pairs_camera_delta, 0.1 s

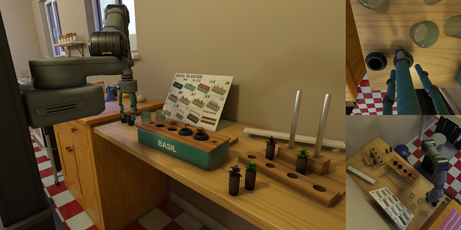R -238 6 1123, 2 96 29, 100 -2 -2, 66. Base. Camera 370, -2 -96 -28

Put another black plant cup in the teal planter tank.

position x=+0 y=+0 z=+0 grip=-23 | base forward=+0 left=+0 turn_left=+0.0
